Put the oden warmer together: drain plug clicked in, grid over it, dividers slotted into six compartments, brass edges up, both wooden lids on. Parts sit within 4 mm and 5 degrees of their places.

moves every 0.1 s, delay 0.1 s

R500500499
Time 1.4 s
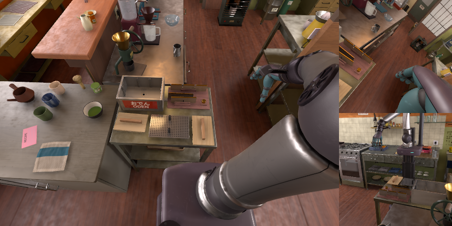C558 R588620355500600500500500600096t515488623i521606624m504606625r487607622l472604602e542527267

hold
Ri501500500r500489501l500498501
Ri502500500m501500500r500458494l502476507
Rm502500500r502436467l506446496
Rm502500500r503447447l507438468
Ri501500500r502475452l504460454
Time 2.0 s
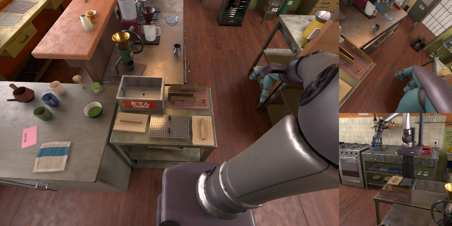C558 R588620355500600500500500600096t515488623i523605624m505606625r488565615l474579609e542527267

Rl502486464
Rr500500493
Rt500501500i500499500m500499500r500500497l501501493
R499502501500501500500t500512501i500485501m500488500
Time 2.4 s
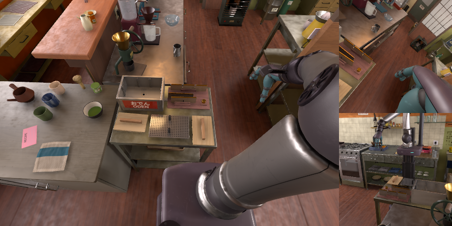C558 R588620355500600500500500600096t515488623i524605624m506606625r490540568l478538564e542527267

R497506505500504500500
R492515511500508500500t500514501i500487500m500488500
R487524519500513500500t500512500i500489500m500488500
R482532525500517500500t500513500i500488500m500488500
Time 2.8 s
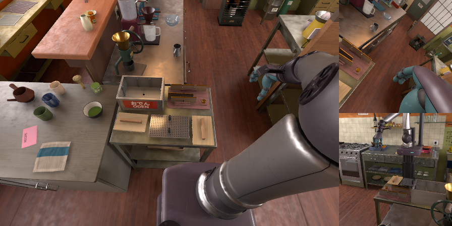C558 R587622357500600500504500600078t515500624i524591625m506595625r490540566l479539559e542527268

R479538529500520500500t500513500i500488500m500488500
R478539530500521500500t500512500i500488500m500488500
R479538529501520500500t500510500i500495500m500488500
R480535528501519500500t500502500i500495500m500495500e487509545
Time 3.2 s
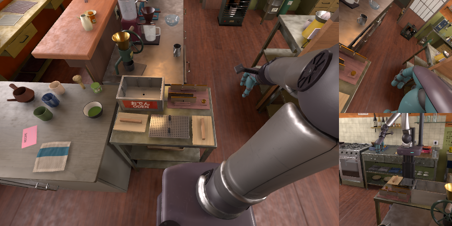C558 R580634365500600499525501597048t515515624i524576625m506580625r490540566l479539559e545528276

R481533527501519500500t500502500i500498500m500496500e474512549
R481533527501519500500t500499500i500499500e463516552
R480534528500519499500t500508499i500496499m500495499r500500499l500500499e449522556
R478537529500521499500t500501500i500499500m500499500r500500501l500499500
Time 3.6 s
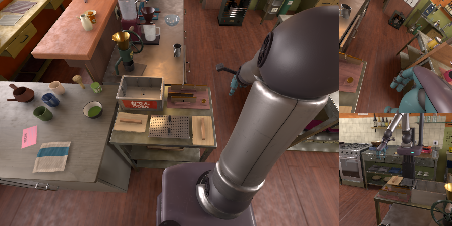C558 R574645375499600500546501589038t515519624i524572625m506573625r490540566l479539559e539532292

R477539532501522499500t500508499i500496500m500496499r500500499l500500499
R476540532501523499500t500499500i500502500m500502500r500500501l500500501
R478540531501523500500
R480539528501523500500
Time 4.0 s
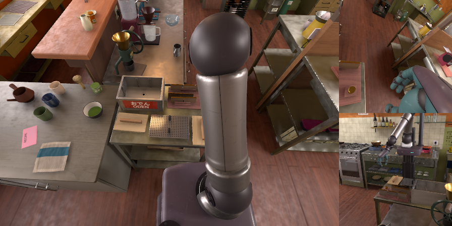C558 R566661387500600499569500573031t515524624i524570625m506570625r490540566l478539559e512549314

R483538525501522500500
R484537522500522500500
R486538520500518500500
R487542518
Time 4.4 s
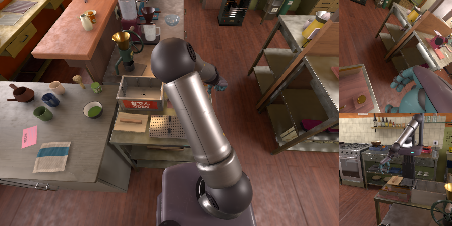C558 R559674396500600500585500552035t515522624i524572625m506572625r490540566l478539560e498567324

R491540513
R495533508
R498521503
hold
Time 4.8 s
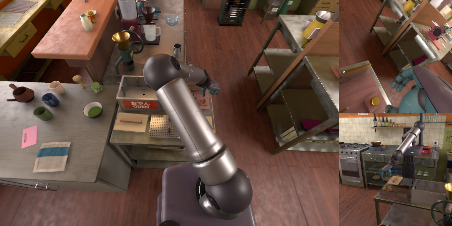C558 R556685400500600500588500547035t515522624i524572625m506572625r490540566l478539560e495577328

hold
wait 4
R502499498
hold
hold
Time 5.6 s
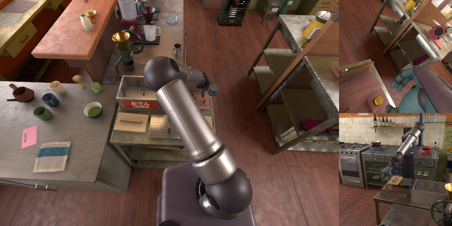C558 R556688401500600500588500547035t515522624i524572625m506572625r490540566l478539560e495579329

R502499499
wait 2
R501499499
R501500499
R500505500
R500512501
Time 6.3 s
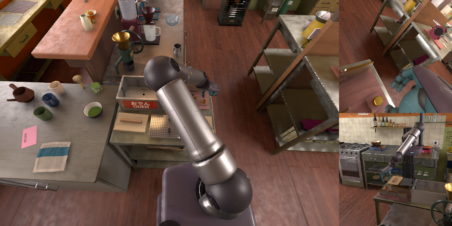C558 R556688400500600500588500547035t515522624i524572625m506572625r490540566l478539560e495578330

R499523502
R500531503
R500534502
R500531502
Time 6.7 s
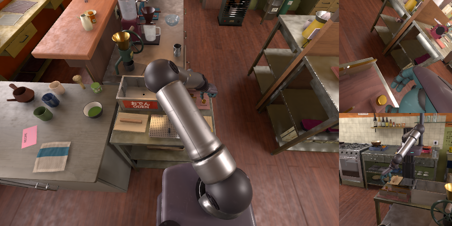C558 R556694401500600500588500547035t515522624i524572625m506572625r490540566l478539560e494584332

R500525500
R500519499
R501511499
R501505499
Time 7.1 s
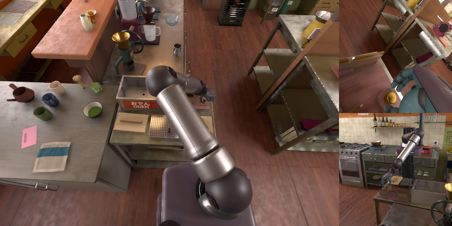C558 R555704402500600500588500547035t515522624i524572625m506572625r490540566l478539560e494592335

hold
hold
Rm500499500
Rt500504500i500497500m500496500
hold
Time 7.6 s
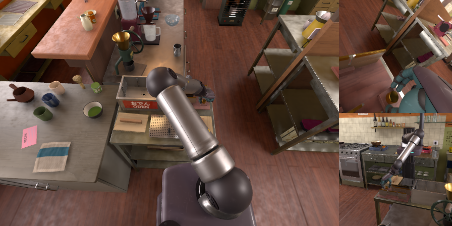C558 R555705402500600500588500547035t515522624i524572625m506572625r490540566l478539560e494593335

Ri500497500m500496500
Rt500503500i500497500m500496500
Rt500503500i500497500m500496500
Ri500497500m500496500
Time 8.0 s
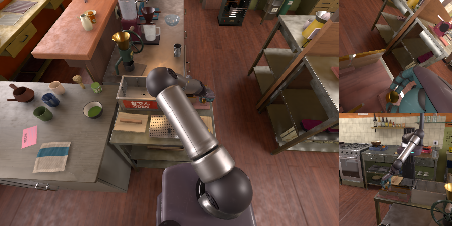C558 R555705402500600500588500547026t515527624i524568625m506567625r490540566l478539560e494593335

Rt500503500i500497500m500496500
Rt500503500i500497500m500496500
Rt500499500i500497500m501500500
Ri500497500
Ri500496501m500501500
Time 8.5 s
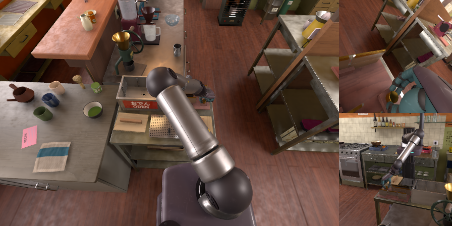C558 R555705402500600500588500547021t515528624i524564625m506564625r490540566l478539560e494593335

Ri500499500
Rt500505499m500497499r500500499l501500499
Rt501509498i499498498m500496498r500500497l501500497
Rt500507499i500499499m500497499
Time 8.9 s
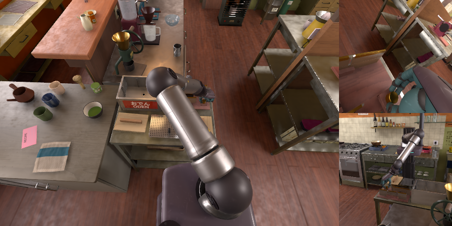C558 R555705402500600500588500547020t515528624i524563625m506563625r490540565l479539559e494593335

Rt500506499i500497499m500497499r500500497
R501496499t500507499m500496499r500500497l501500498
R501490499t500508498i499496499m500495498l501501498
R501481499500499500500t500509498i499496499r500500497l501501498
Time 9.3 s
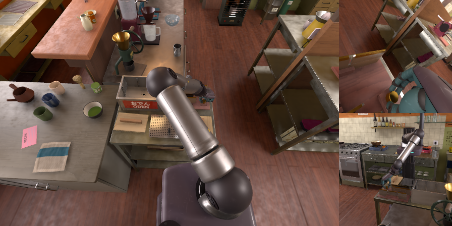C558 R555704402500600500588500547019t515529624i524562625m507563625r490540562l479540556e494592335

R501472499500497500500t501510498i499495499m499494498r500500497l500500498
R498460499500494500500l500500498
R493449500500490500500t501510497r500501497l500500498
R483442502500487500500t501512497i499495499m500494498l500501498
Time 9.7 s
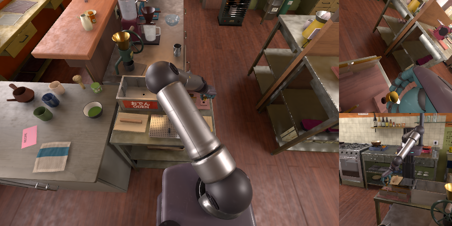C558 R555695402500600500586500551018t515529624i524562625m506563625r490540559l479540554e495585333

R472443503500485500500t501513496i499494498m500493497l500501498
R459451505500485500500r500501499
R448463506500485500500t500514496i499493498m500492497r500501499l500501499
R440475507500485500500
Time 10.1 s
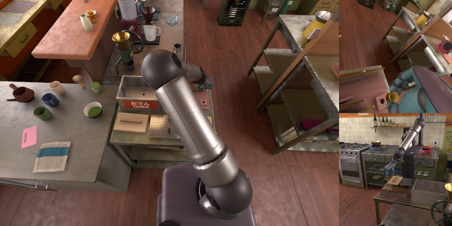C558 R545677403500600500576500565017t515530624i524562625m506562625r490541557l478541552e495570324

R436486508500486500500
R433492508500487500500r499501499
R433495508500488501500
R432496508500488501500
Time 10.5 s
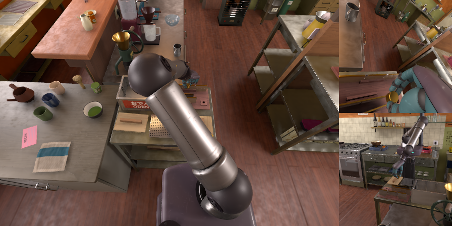C558 R520672407501600500564500577017t515530624i524562625m506563625r490542556l478542551e487566315

R433496508500488501500
R433496508500488500500
R433496508500488500500
R433496508500488501500
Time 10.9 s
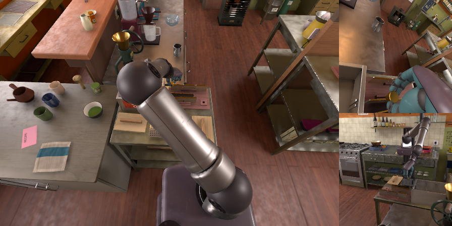C558 R500671409500600500554500584017t515530624i524562625m506563625r490542556l478542551e483568312

R433496507500488501500
R433496507501487501500
R433498508501487500500
R437508507500488500500
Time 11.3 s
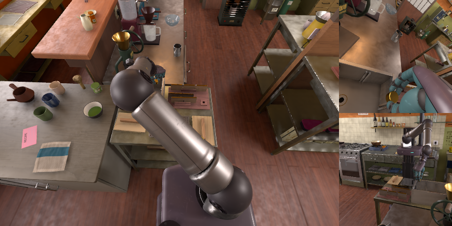C558 R474670412500600500539500592017t515530624i524562625m506563625r490542556l478542551e478573310

R443523507500490500500
R459539505500492501500
R476550502
R490548500
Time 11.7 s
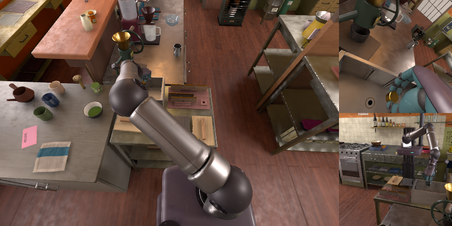C558 R458678414500600500530500595017t515530624i524562625m506563625r490542556l478542551e475582312

R498538499
R500522499
R501510499
hold
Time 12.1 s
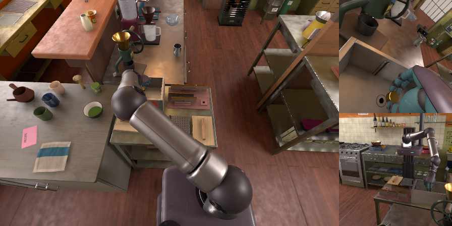C558 R457691414500600500529500596017t515530624i524562625m506563625r490542556l478542551e472592315

hold
hold
R502505500
R502513500
R502521501500500499500
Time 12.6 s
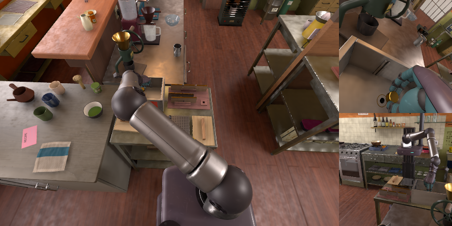C558 R457692415499600500529500596017t515530624i524562625m506563625r490542556l478542551e472592315

R501523501
R502520500
R501515500
R501511499
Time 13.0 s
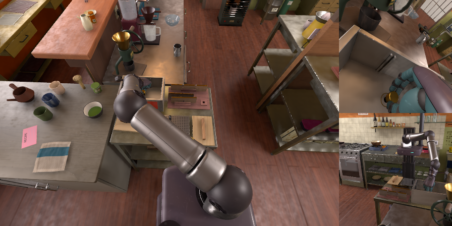C558 R457700415501600500529500596017t515530624i524562625m506563625r490542556l478542551e472599316

R501509499
R501506499
hold
hold
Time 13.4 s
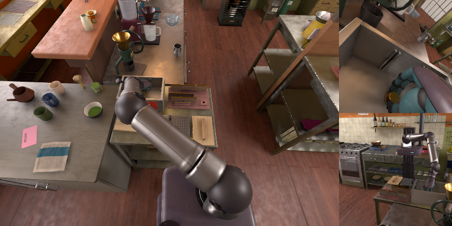C558 R457702415500600500529500596017t515530624i524562625m506562625r490542556l478542551e472601317

hold
R502504499t501518494m499491496r500501500
R502507499t503528489i498489496m499486494
R502510499t504532487i498487495m499485493
R502512499
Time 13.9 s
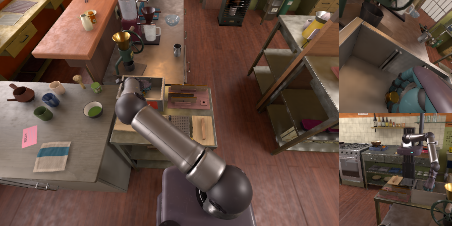C558 R456703416500600500529500596016t515530624i523561625m506561624r490543556l478542551e471602318

R503513499
R503514499i498487495
R503512499
R503508499499501500500
R503504499
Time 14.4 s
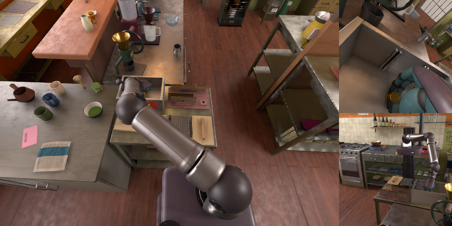C558 R456703417500600501529499596016t515530624i523560624m505561624r490543556l478542551e471603319

R503500499
R503499499
hold
hold
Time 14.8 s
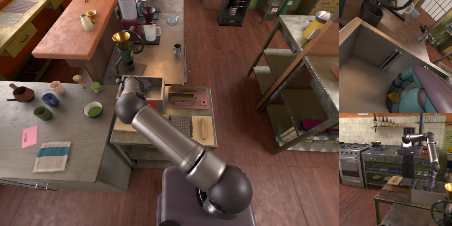C558 R457703416500600500529500596016t515530624i524560624m505561624r490543556l478542551e472602318

R502500499
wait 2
R502498499t503525491i498490497m500489496
R502496499t502520494i499493498m500491497
R502495499t501516495i499494498m501493497
Rt501513497i499495499m501494498
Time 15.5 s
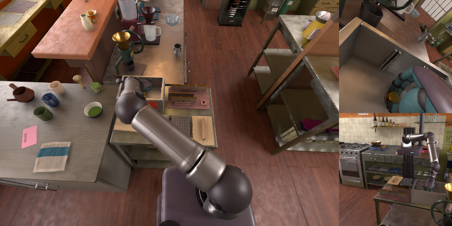C558 R457703415500600500530500596017t515530624i524561625m506562625r490543556l478542551e472601317

Rt500511497i499496499m500495498
Rt500510498i499497499
Rt500509498m499495498
Rt500508498m500496498
Rt500504499i500498499m500498499
Rt500500499i500499500m501500500
Rt500498500i500502500m500502500
Rt500496500i500504500m500504500
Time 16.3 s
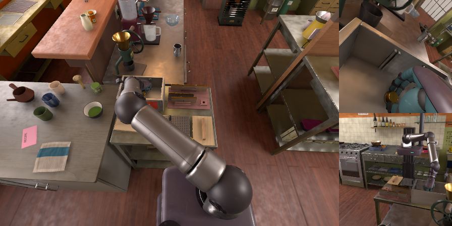C558 R457702415500600500530500596019t516528625i524562625m506563625r490543556l478542551e472601317

R501498499t500491500i500511500m500510500r500499502l500499501
Rm500509500r500500504l500500503
Rt500496500r500499504l500499504
Ri499502500r500498507
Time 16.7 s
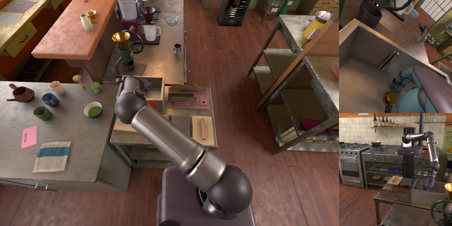C558 R457702415500600500530500596036t516520625i524571625m506571626r490542558l478541552e472601317

Rl501498505
Rl501498503
R501495499t499501500r500500502l501499503
R501488499
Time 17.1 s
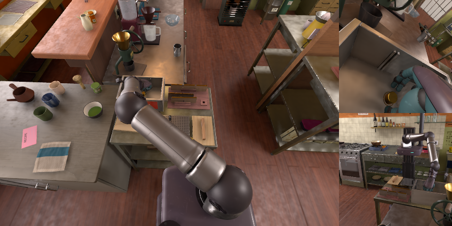C558 R457702415500600500530500596038t516520625i523573625m506573625r490540565l478539558e472601317

R501475499500499500500r500500501l500500502
R502460498500498500500
R504448494500496500500
R508440487500494500500
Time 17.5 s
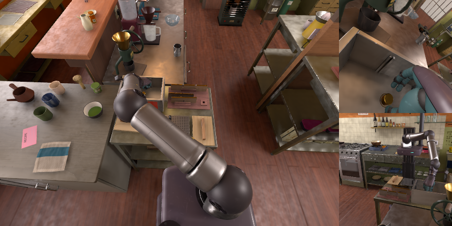C558 R457693415500600500528500596037t515521625i523573625m506573625r490540566l478539560e473592315

R514443476500493500500
R522451464500493500500
R529467454500493500500
R534482446500493500500
